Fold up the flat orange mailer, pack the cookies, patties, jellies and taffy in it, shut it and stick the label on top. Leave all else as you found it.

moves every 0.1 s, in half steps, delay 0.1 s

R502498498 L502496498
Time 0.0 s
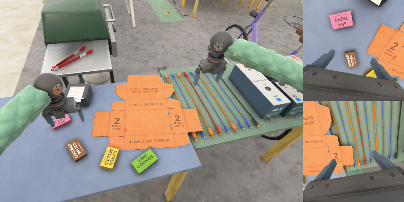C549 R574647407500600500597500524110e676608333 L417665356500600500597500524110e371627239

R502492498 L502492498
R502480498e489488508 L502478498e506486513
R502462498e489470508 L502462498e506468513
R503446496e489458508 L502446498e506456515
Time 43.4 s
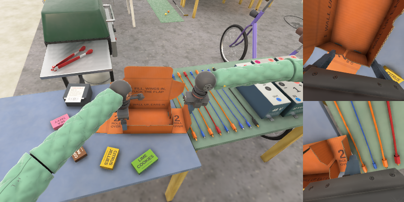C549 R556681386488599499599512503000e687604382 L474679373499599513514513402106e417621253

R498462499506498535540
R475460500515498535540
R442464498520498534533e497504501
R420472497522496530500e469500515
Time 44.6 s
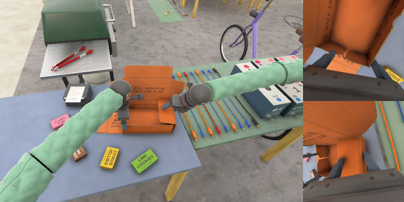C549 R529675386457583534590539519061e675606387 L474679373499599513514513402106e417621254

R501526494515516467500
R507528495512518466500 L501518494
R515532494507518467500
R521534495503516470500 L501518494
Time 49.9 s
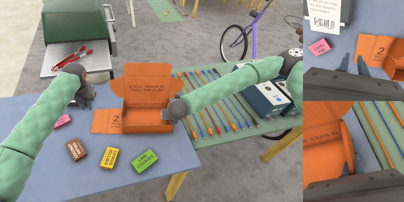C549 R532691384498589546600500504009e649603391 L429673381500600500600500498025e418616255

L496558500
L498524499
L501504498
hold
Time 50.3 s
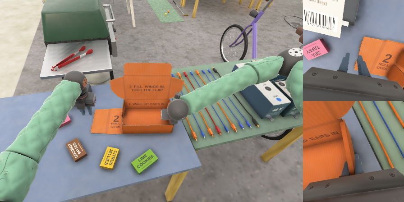C549 R532691384498589546600500504009e649603391 L427683382500600500600500503025e418622255

hold
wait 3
L503496499
hold
hold
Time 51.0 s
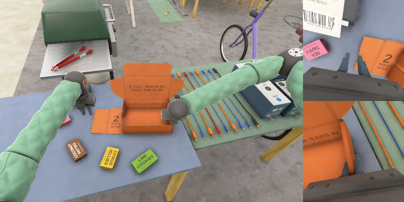C549 R532691384498589546600500504009e649603391 L427683382500600500600500503025e418622255

hold
L504508497500498500475
L506520497500496500500e508514511
L506526497e508516511
L504524497e508518514
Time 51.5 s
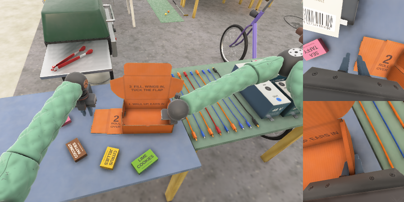C549 R532691384498589546600500504009e649603391 L428685382500600500600500504012e418623255

L501522498e509520516
L501522498e509518516
L501520498
L503516499
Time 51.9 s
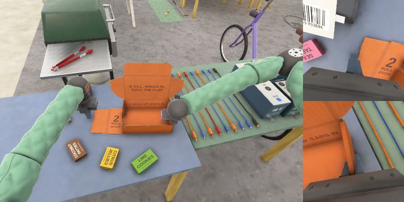C549 R532691384498589546600500504009e649603391 L428690382500600500600500505000e418625255

L505514498
L510512499
L514506499
L521498500
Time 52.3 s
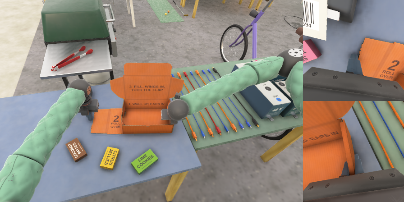C549 R532691384498589546600500504009e649603391 L429694382500600500600500505000e419627255

L516492500
L512484500
L512472500
L514466499
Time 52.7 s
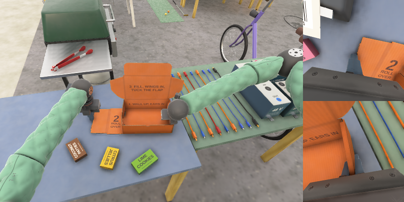C549 R532691384499589546600500504009e649603391 L431693382499600500600501505000e419626256

L516460500
L521460500e508490511
L525458500e508488514
L531458501e510486519
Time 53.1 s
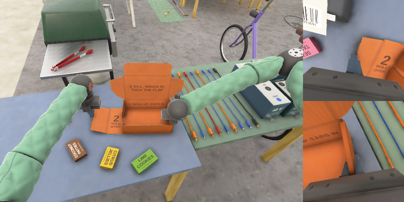C549 R532691384499589546600500504009e649603391 L432686382499600500600501505000e419623256

L536462501
L540464501
L541472500
L543484501500500496500
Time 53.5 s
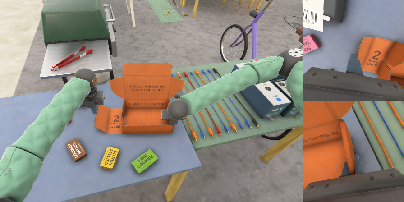C549 R532691384499589546600500503009e649603391 L438679382499600500600501505000e419619257

L543510501501500485500
L543530501502500476500
L528528499502498480500
L514514499501498489500
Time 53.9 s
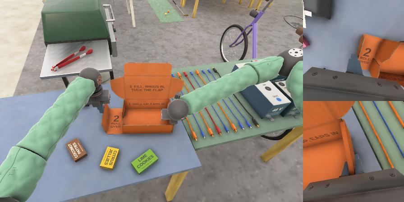C549 R532691384499589546600500503009e649603391 L447679382508600500600492505000e420623257

hold
hold
hold
L495486497500500487540
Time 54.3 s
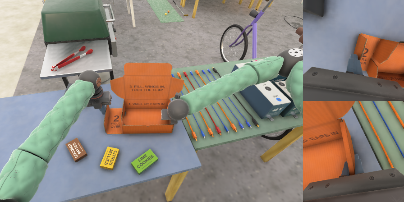C549 R532691384499589546600500503009e649603391 L449681383512599501599488505000e420625257

L492474498503502474540e501518498
L503464499509502466540e496520491
L526460503516502466535
L554464505523502467500
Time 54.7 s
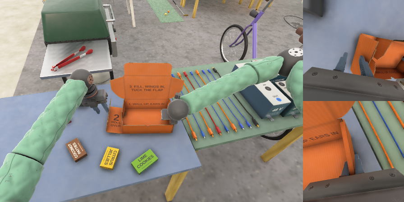C549 R532691384499589546600500503009e649603391 L448677383526596503596473504043e418626255

L579470506525502470500
L586488506526502478500
L579500505526504485500e500542488
L571508504528502495500
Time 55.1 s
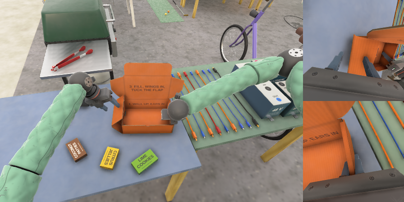C549 R532691384499589546600500504009e649603391 L462672384545587518589454496060e416634249

L569510503528498504500
L554514502525494513500
L541516500522492521500
L522518498519490528500
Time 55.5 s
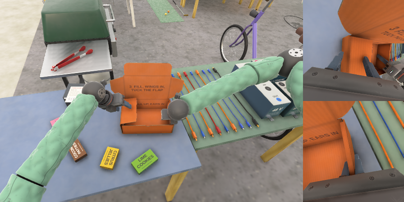C549 R532691384498589546600500504009e649603391 L475674385544583535590457489060e415639245

L509520496517486532500
L500524496512484532500
L494526494508484532500e504482514
L489528494503484531500
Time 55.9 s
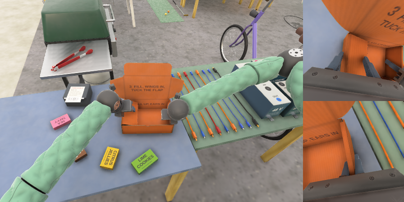C549 R532691384498589546600500504009e649603391 L477678384523585548597478493060e414636243

L483530493501484528500
L481534494500488521500
L475532496500494513500
L481518497498496508500
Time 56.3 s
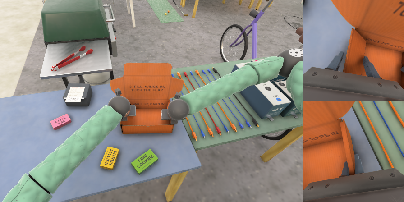C549 R532691384498589545600500504009e649603391 L475685384501586551600496503060e414634245

L493506496
hold
hold
hold
